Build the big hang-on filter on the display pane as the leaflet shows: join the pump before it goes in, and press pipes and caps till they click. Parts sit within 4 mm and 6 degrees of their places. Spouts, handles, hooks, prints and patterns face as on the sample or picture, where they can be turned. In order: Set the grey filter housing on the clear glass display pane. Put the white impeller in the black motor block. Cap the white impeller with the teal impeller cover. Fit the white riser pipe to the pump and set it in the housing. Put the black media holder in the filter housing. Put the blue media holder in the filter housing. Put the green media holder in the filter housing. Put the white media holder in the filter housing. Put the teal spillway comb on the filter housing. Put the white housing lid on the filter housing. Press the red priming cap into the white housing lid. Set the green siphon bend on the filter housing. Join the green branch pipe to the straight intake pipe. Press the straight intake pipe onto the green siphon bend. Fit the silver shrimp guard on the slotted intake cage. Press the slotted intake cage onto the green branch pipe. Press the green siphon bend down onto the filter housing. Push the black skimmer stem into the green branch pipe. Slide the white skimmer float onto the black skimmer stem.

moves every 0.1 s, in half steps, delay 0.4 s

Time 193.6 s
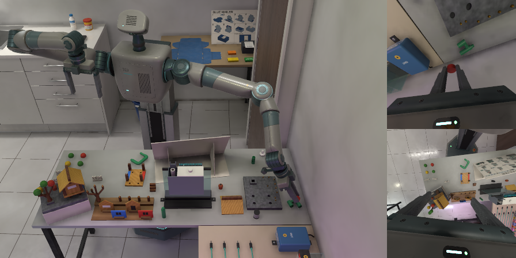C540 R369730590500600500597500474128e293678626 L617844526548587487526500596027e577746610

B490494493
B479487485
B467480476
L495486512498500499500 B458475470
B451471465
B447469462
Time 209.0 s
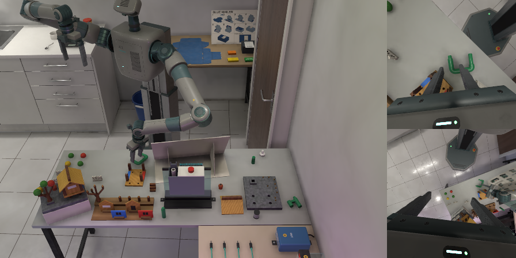C540 R336730668500600500586500450128e272678723 L406864619480597515561500579049e503779611

L496518505
L497508504
L499502503
hold
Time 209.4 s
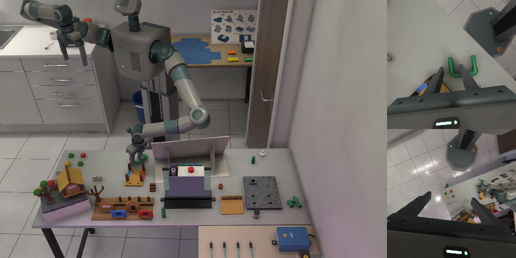C540 R335730668500600500586500450128e272678723 L404871620480597516561500580049e500783612

L499498503500500500460
L499498503500500500460
L499498503500500500460
hold
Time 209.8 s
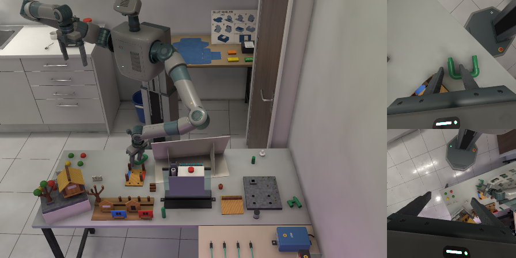C540 R336730668500600500586500450128e272678723 L404872620479597515561500580049e500784612

L501498502500500500460
L501498502500500500481
L501496502
L501490502
L499478503
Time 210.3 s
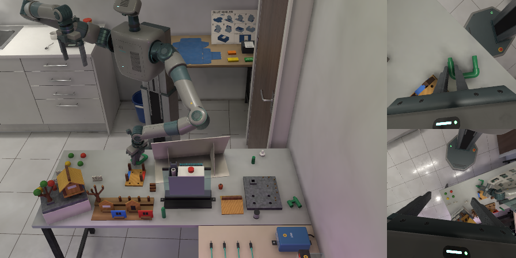C540 R336730668500600500586500450128e272678723 L404872620479597515561500580018e500784612

L501460502502498499500
L503442501504496500500
L508426498510490497500
L513414495515486494500e512454484
L518408490523478492500e511450483
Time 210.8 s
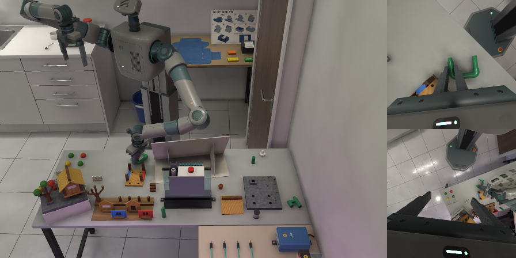C540 R336730668500600500586500450128e272678723 L404871620479597516561500580018e500784612

L522404490529472491500
L526404488534468488500
L526402488534466488500
L526400486536466487500
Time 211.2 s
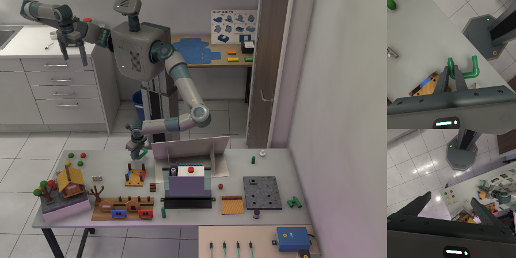C540 R336730668500600500586500450128e272678723 L405859619480596520556495583018e502779611

L527400487536466487500
L525400487536466487500
L525400487534466488500
L525400487534466488500
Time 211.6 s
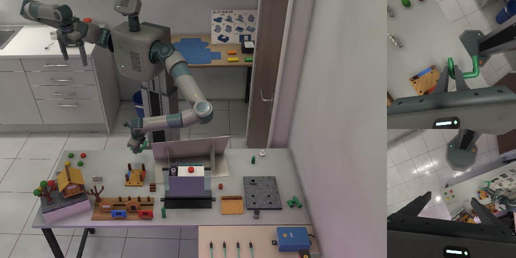C540 R336730668500600500586500450128e272678723 L410842617481592535537474589018e506769609

L524400485534464488500
L525400487536464487500
L524400485536466487500
L524400485534466488500
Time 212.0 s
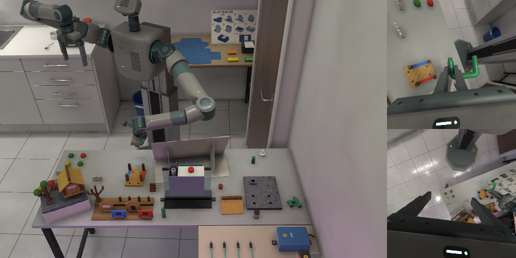C540 R336730668500600500586500450128e272678723 L413828614480586547520457588018e508765608

L522400486534466488500e514466501
L521398484535466490500
L521398484537466489500
L523398483534464488500
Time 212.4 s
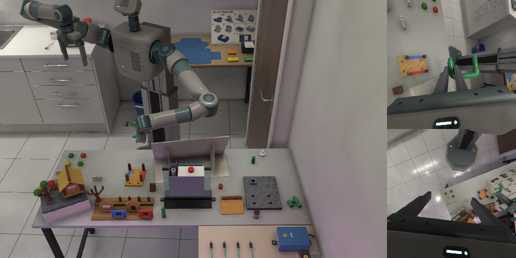C540 R336730668500600500586500450128e272678723 L418811611474576560497438578018e512758609

L521398484534466488500
L522398481534466488500
L520398482536466487500
L519398480536466487500
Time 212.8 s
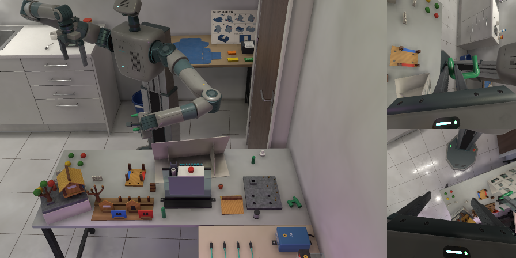C540 R336730668500600500586500450128e272678723 L421797609467566567481426564018e514754610

L520400482534464488500
L519398480535464490500
L521398480535466490500
L521398480535466490500
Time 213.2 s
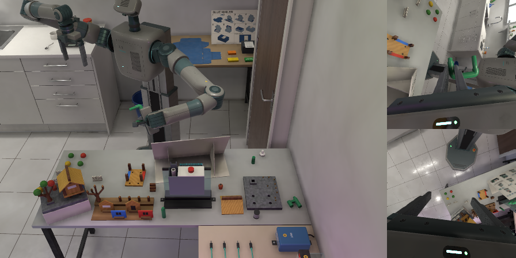C540 R336730668500600500586500450128e272678723 L425779605457554572463417541018e519749612

L521398480534466488500
L521400480536466487500
L520400478536466487500e523472517
L520402478535466490500
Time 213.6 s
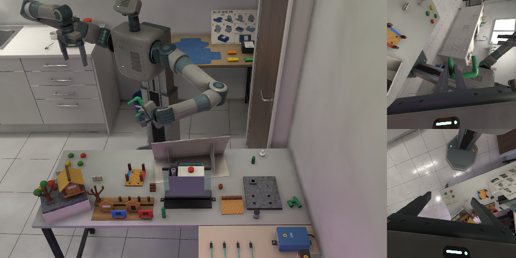C540 R336730668500600500586500450128e272678723 L428765601447545572453414519018e522746614

L521410475535464490500
L524430473534464488500
L529458470534464488500
L533494464534466488500
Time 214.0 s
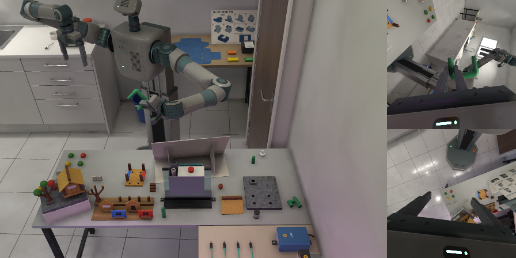C540 R336730668500600500586500450128e272678723 L431749597436535568446416492018e526743616

L537528459535466490500
L539552458535466490500
L542566456534464488500
L542570456533464486500
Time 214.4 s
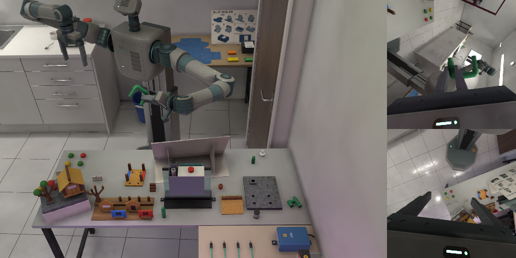C540 R336730668500600500586500450128e272678723 L435739592425527560445424466018e531739621

L544572455533464486500
L544572455534464488500
L543574454534464488500
L545574453534464488500
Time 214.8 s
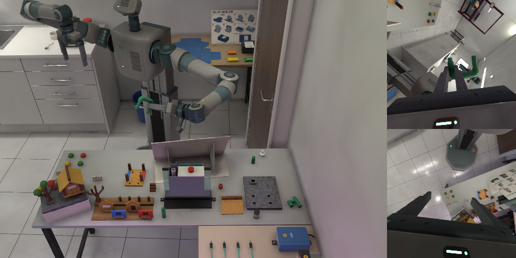C540 R336730668500600500586500450128e272678723 L443748584415520548451439438018e538740628

L545574453533466486500
L545574453533466486500
L546576454534466488500
L546576454534464488500
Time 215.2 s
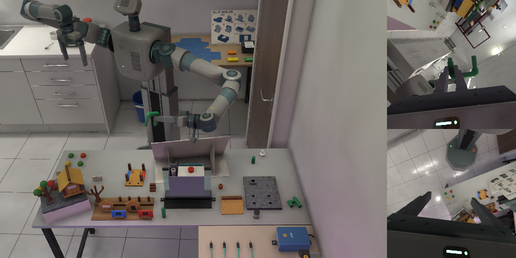C540 R336730668500600500586500450128e272678723 L450760576408518534461456419018e542741633

L546576454534464488500
L546576454533466486500
L545576457532468487500
L539572463528472489500
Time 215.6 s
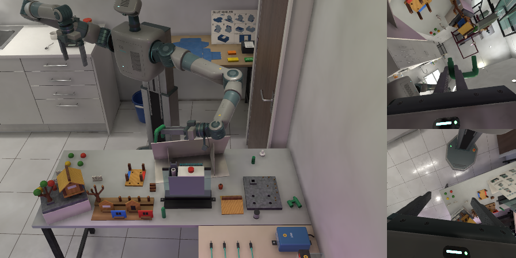C540 R336730668500600500586500450128e272678723 L456771569404519522473473408018e543741635

L530566472523476492500
L520554482515484494500
L511542492
L504528498
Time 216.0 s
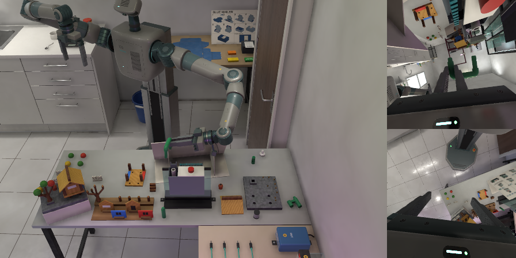C540 R336730668500600500586500450128e272678723 L464784561403523508490492401018e544742636

L500516500
hold
hold
hold
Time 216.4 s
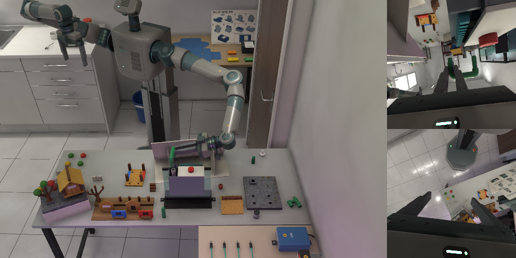C540 R336730668500600500586500450128e272678723 L467793558403525501499501400018e544743635

L498498505
hold
hold
hold
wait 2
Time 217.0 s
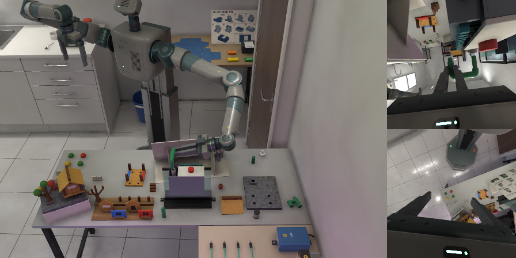C540 R336730668500600500586500450128e272678723 L467795558403526501499501400018e543744635

hold
L497496504
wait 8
L502498504
L506500503
L509502504
L509502504
L506500503
hold
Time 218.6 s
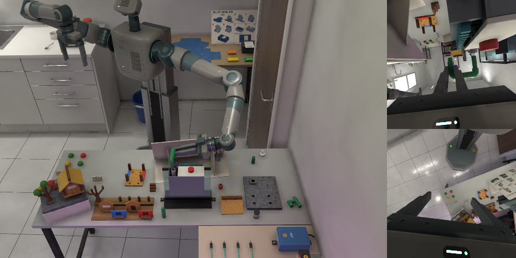C540 R336730668500600500586500450128e272678723 L467795558403526501499501400018e544744635

hold
hold
hold
hold
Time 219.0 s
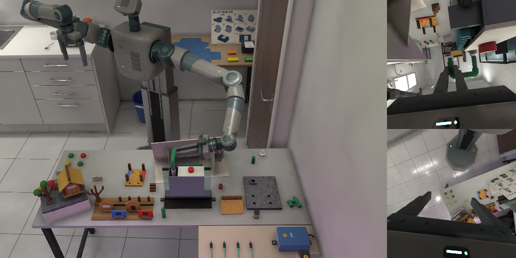C540 R336730668500600500586500450128e272678723 L469795558403525501499501400018e544744635

hold
L499502503
L499508503
L499514503
L499516503
L499518503
L499518503
L500520504
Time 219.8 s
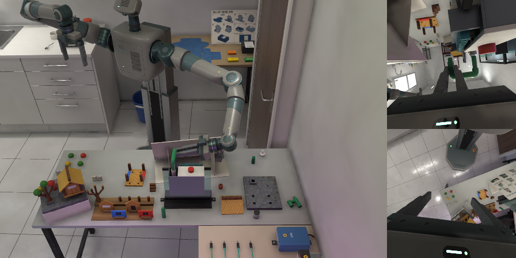C540 R336730668500600500586500450128e272678723 L469796558403526501499501400018e543745635

L500520504
L499516503505498497500
hold
L499510503
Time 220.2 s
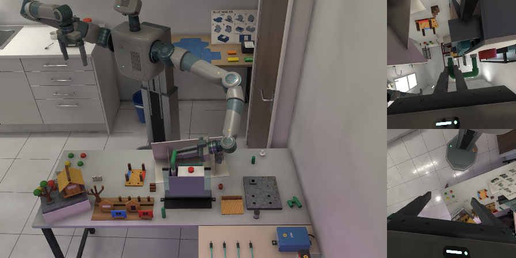C540 R336730668500600500586500450128e272678723 L469798558403525501499499400018e543745634

hold
hold
hold
L502514504509500495500
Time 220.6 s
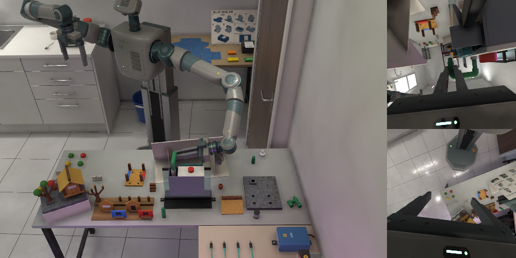C540 R336730668500600500586500450128e272678723 L469800558403524500499499400018e542746634

L502522504511500494500
L500532504
L500538504509500495500
L500538504
L500534504
L500526504
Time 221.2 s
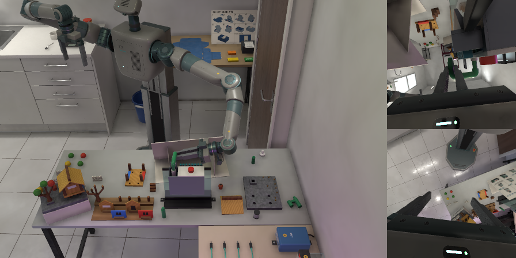C540 R336730668500600500586500450128e272678723 L469801558403525501499500400018e542746633

hold
L500520504504500495500
L500514504503500496500
L502512504
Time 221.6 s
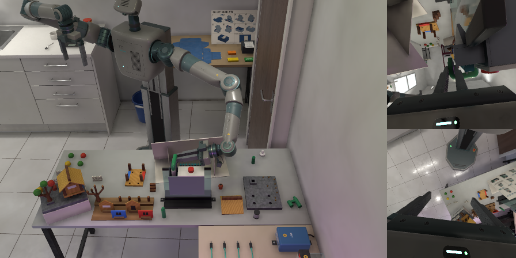C540 R336730668500600500586500450128e272678723 L469804558403524501499500400018e541748632

hold
hold
L500516504509502495500
L500520504512500493500
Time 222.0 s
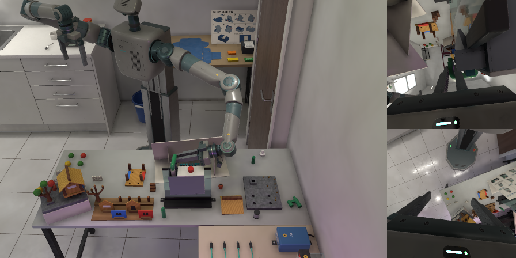C540 R335730668500600500586500450128e272678723 L468805558403524500500499400017e541748632

L500526504514500492500
L500530504514500492500
hold
hold
L500524504508502493500
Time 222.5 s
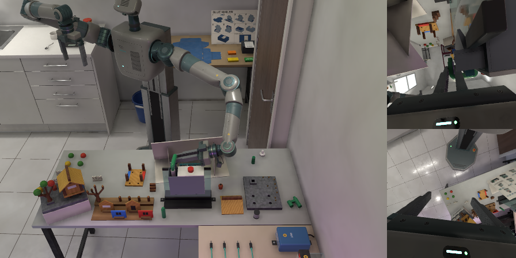C540 R336730668500600500586500450128e272678723 L469805558403524501499500400017e541749632

L500518504506502494500
L500514504503502496500
L500510504501502497500
L500508504
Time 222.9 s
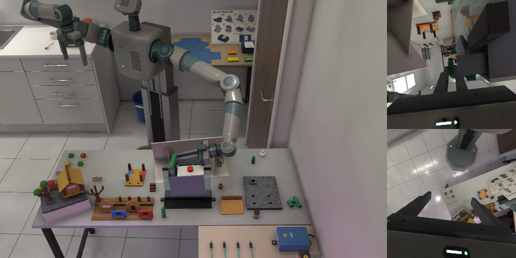C540 R335730669500600500586500450128e272678723 L469805558403525500500501400018e541749632

hold
L499508503504500498500
hold
hold
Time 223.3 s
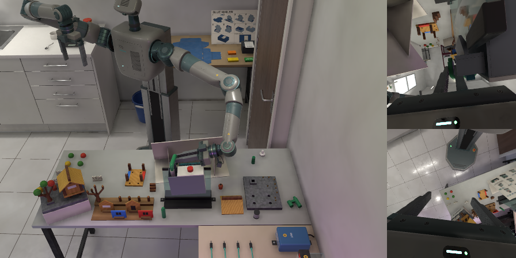C540 R335730668500600500586500450128e272679723 L469805558403525500500500400018e541749632

hold
L500514504511500494500
L500522504517500493500
L500528504518500492500
L501536506518500492500
L501538506518500490500
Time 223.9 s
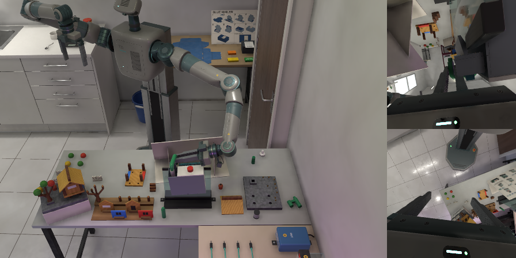C540 R336730668500600500586500450128e272678723 L469805558403525500500499400017e541748632

L501536506
L500530504511502492500
L500522504504502495500
L502514504501502497500
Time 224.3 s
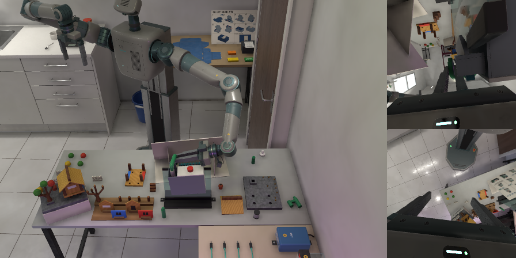C540 R335730669500600500586500450128e272678723 L469805558403525501500502400018e540749632

L502508504497502499500
L502506504
L500506504
hold
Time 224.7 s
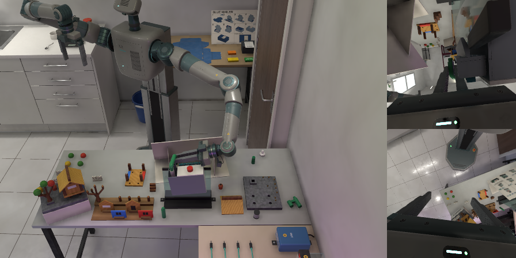C540 R335730669500600500586500450128e272678723 L468805558403526501500502400018e540749632

hold
hold
L500512504507500496500
L500516504511500494500
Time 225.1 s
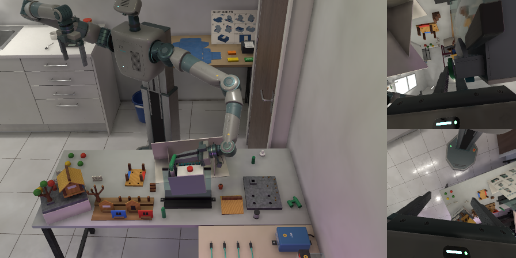C540 R336730668500600500586500450128e272678723 L469805558403525501499500400017e541749632

L500524504517500493500
L501532506522500490500e486506483
L501538506524500489500
L501542506
L501544506519502489500
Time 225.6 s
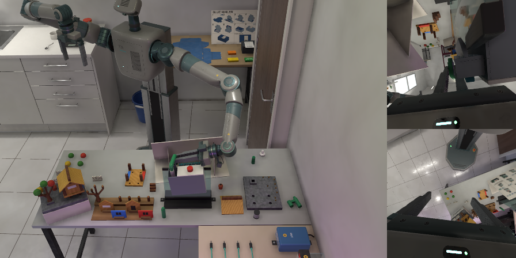C540 R336730668500600500586500450128e272678723 L469805558403525501499500400017e541749632

L503540505
L503532505511502494500
L503522505504502495500
L503514505499500498500
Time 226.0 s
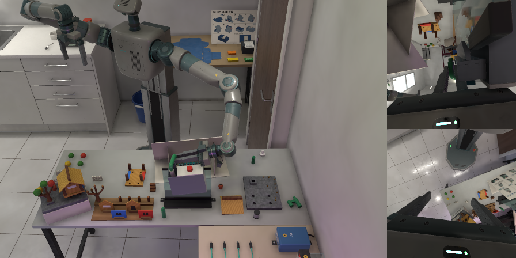C540 R335730669500600500586500450128e272678723 L468805558403526501500504400018e540749631

L502506504496500500500
L502504504497500499500
hold
hold
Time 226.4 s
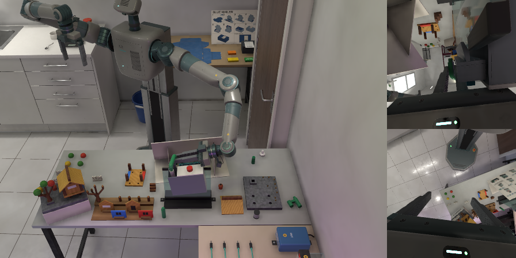C540 R335730668501600500586500450128e272679722 L468805558403526501499503400018e540749631

hold
L502510504507500496500
L503516505512500493500
L503526505518500492500
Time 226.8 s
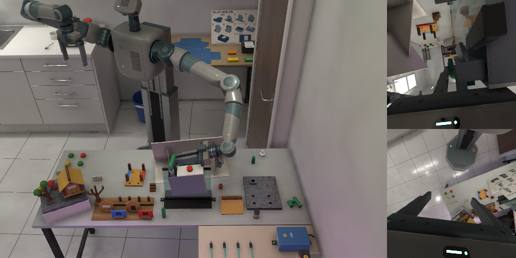C540 R336730668500600500586500450128e272678723 L468805558403525501499500400017e541748632

L501536506524500489500
L502542508526500488500
L502548508525500487500
L504548507523500487500
hold
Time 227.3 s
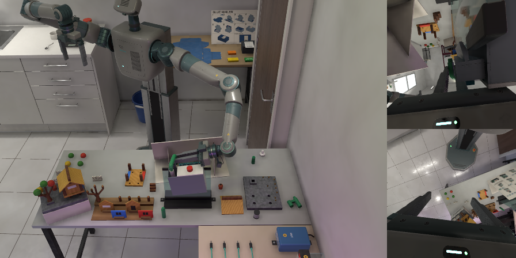C540 R335730668500600500586500450128e272678723 L468805558403525501499502400018e540748632

L504540507515502494500
L504532507510502497500
L503522505504502500500
L503512505500500500500
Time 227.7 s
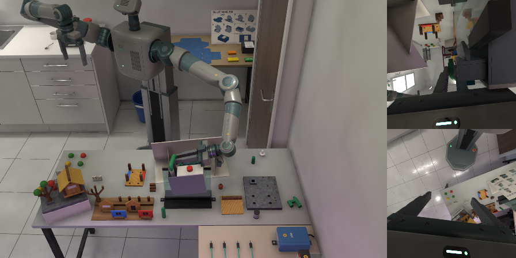C540 R335730669501600500586499450128e272678723 L468806558404528502500506400019e540749631

L503506505496500502500
L502500504496500502500
L500498504498500501500
hold
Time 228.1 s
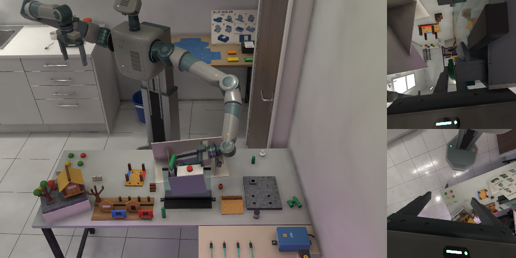C540 R335730668500600500586500450128e272679722 L468806558404527501500504400018e540749631

hold
hold
L500498504500500500510
L500500504500500500506
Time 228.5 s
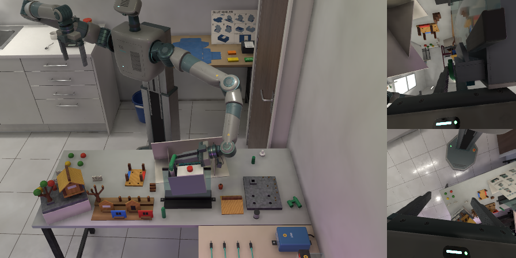C540 R336730668500600500586500450128e272678723 L469806558403525501500501400017e541748632

L502498504
L508496502
L520492503
L536484503499502498500
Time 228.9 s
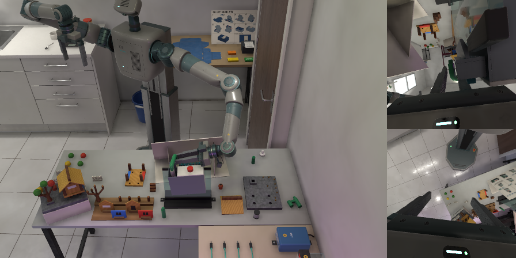C540 R336730668500600500586500450128e272678723 L469806558403525501500501400027e541748632

L548474504500504496500
L551460506502510492500
L545444507504516486500
L527430512505524479500
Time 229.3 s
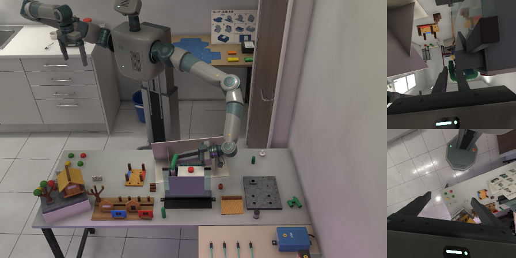C540 R336730668500600500586500450128e272678723 L471805558403526501500501400023e541748633

L509424516505530472500
L486432524504534466500
L465448531502534462500
L443470538499532462500
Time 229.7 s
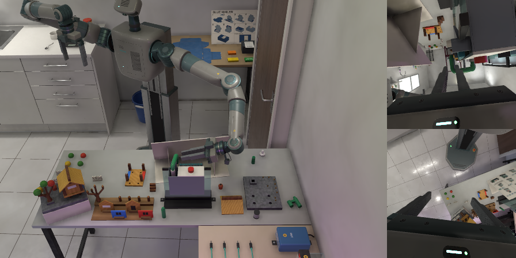C540 R336730668500600500586500450128e272678723 L478799558405530506494502400023e542746633

L427488542498530460500
L416498546496528459500
L411504546491528459500
L410506547488526457500
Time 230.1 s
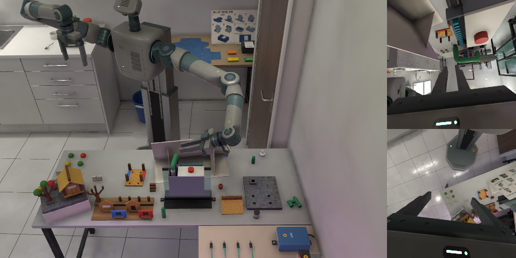C540 R336730668500600500586500450128e272678723 L476789561415547524477507403023e540743630

L410506545486524458500e466486464
L409506543483520457500
L411504542481518458500
L411504542479516457500
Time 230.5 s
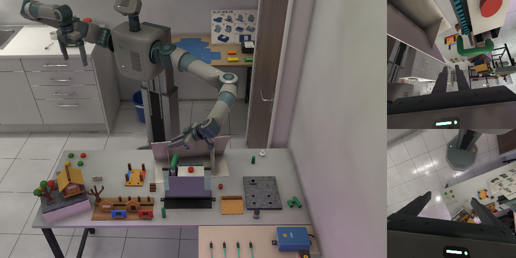C540 R336730668500600500586500450128e272678723 L461790569435567535463512408023e536742625

L410504540475516459500
L409504538473514460500
L411504537470512462500
L410502536468510463500
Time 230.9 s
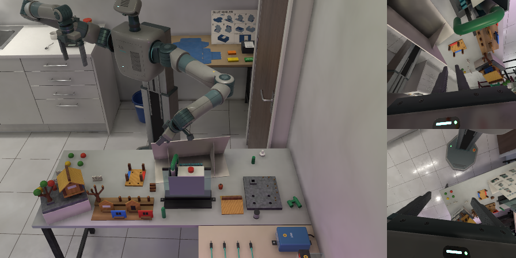C540 R336730668500600500586500450128e272678723 L448791575454582535456513411023e531740621

L410500536465508465500
L414498531467506468500
L422498529468504472500
L439498522474504478500
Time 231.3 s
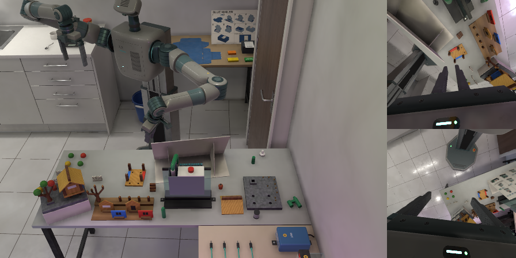C540 R336730668500600500586500450128e272678723 L434792581477594524452511413023e521738613

L455498518481502486500
hold
L488498507494500497500
hold
